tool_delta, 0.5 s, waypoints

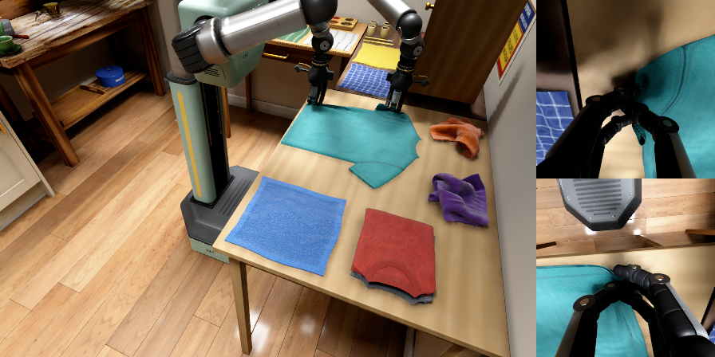R 192 689 1156, 0 100 0, 39 0 92, 0, tips 0 -6 144, 23 -7 141, 0 10 147, -23 -4 143. L 492 688 1112, 0 100 0, -40 0 -92, 0, tips 0 8 145, 23 11 141, 0 -10 147, -23 8 142. Base. Camera 1508, 0 70 72, 100 -1 0

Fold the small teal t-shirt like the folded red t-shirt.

R500494484499500500500t500521487i500500500m500481493r500496498 L499522460500499501500t500479488i500501499m500516494r500502499 B500500500
